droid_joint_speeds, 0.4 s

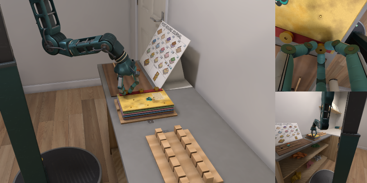R joints 47 2 102 16 -68 155, 352 -254 77, -1 0 -100, -92 40 1, 20, tips 0 -18 151, 15 9 151, -16 9 152. Torso joints 785. Base. Camera -73 -1148 630, 42 76 -49, 88 -48 0

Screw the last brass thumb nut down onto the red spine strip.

[0.09, 0.03, -0.04, 0.32, -0.12, -0.52, 0.82, 0.000, -0.014, 0.002, 0.014, 0.009, 0.003, -0.014, 0.010, 0.003, 0.000, 0.000, 0.000, 0.000]
